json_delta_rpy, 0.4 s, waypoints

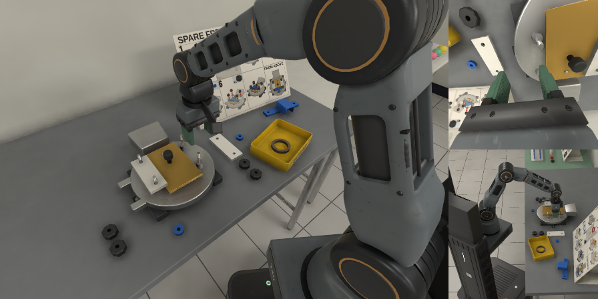R 328 -364 114, 1 0 -100, 84 54 1, 55. Base. Camera 311 108 529, -8 -70 -71, -100 9 2

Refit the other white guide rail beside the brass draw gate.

{"arm": {"position": {"x": -76.0, "y": -51.2, "z": -63.4}, "rotation": {"roll": -0.2, "pitch": 0.2, "yaw": 0.0}}}
